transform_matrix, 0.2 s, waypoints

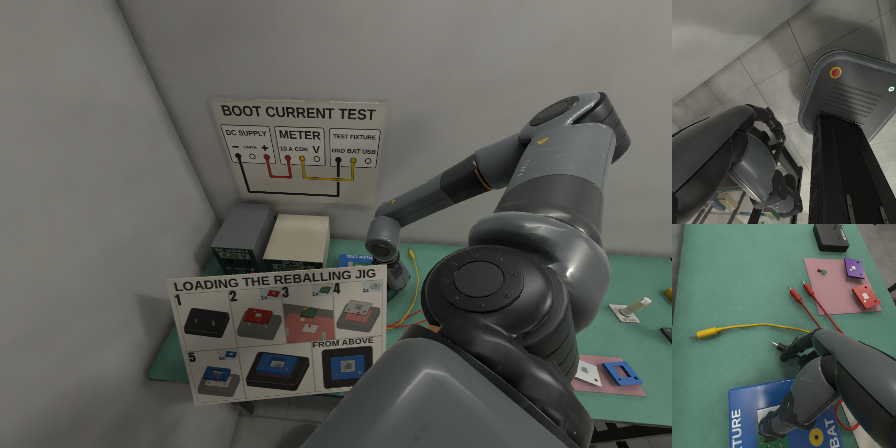R 319 -455 816, 49 -18 -85, -87 -12 -47, 55, tips 17 -3 123, 28 93 125, 6 44 75, -13 40 66. L 102 225 724, -66 -65 -39, 0 -52 85, 29, tips 17 -15 108, 27 -77 109, 6 -44 75, -13 -40 67. Base. Head -43 45. Camera 110 -55 1445, 52 -49 -70, -68 -73 0
right matrix: 0.019 -0.872 0.489 0.319 -0.976 -0.123 -0.181 -0.455 0.218 -0.474 -0.853 0.816; gripper: 0.055; thumb: 0.017 -0.003 0.123; index: 0.028 0.093 0.125; middle: 0.006 0.044 0.075; ring: -0.013 0.040 0.066
left matrix: 0.756 0.003 -0.655 0.102 -0.557 -0.523 -0.645 0.225 -0.344 0.853 -0.393 0.724; gripper: 0.029; thumb: 0.017 -0.015 0.108; index: 0.027 -0.077 0.109; middle: 0.006 -0.044 0.075; ring: -0.013 -0.040 0.067
base: 0.000 0.000 0.000
head: -0.749 0.777

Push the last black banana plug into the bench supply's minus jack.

right matrix: 0.018 -0.872 0.489 0.315 -0.976 -0.121 -0.180 -0.456 0.216 -0.474 -0.854 0.819; gripper: 0.057; thumb: 0.017 -0.002 0.123; index: 0.028 0.097 0.124
left matrix: 0.756 0.003 -0.655 0.102 -0.557 -0.523 -0.645 0.225 -0.344 0.852 -0.393 0.724; thumb: 0.017 -0.015 0.109
head: -0.747 0.777
